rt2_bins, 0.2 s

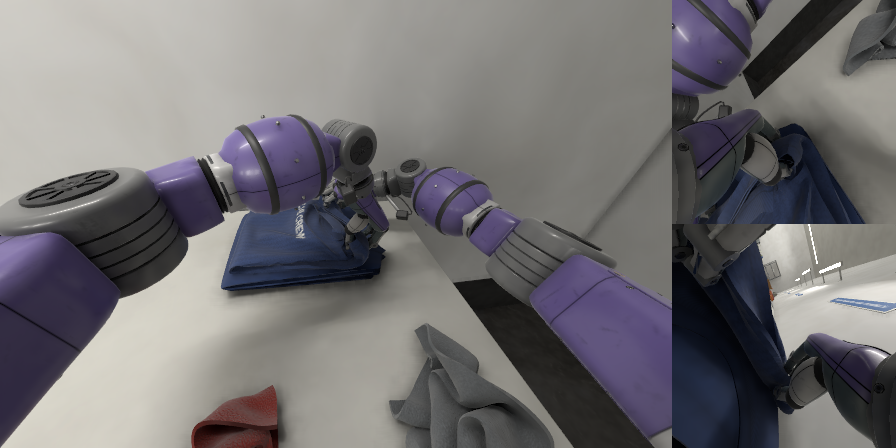R 755 -88 865, 57 37 -73, -7 91 41, 9, tips 17 38 123, 20 63 126, 3 61 124, -12 57 122. L 572 -105 862, 13 38 -92, -6 93 37, 5, tips 14 -39 123, 21 -59 125, 4 -60 125, -13 -58 122. Base. Head -9 34. Camera 212 -13 1176, 82 -12 -56, -15 -99 0

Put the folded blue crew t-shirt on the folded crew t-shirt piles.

0 128 127 130 127 127 126 255 128 124 130 128 130 129 128 128 128 128 129 128 128 126 129 125 128 126 255 127 131 130 128 126 130 128 127 129 128 128 128 128 128 128 128 128
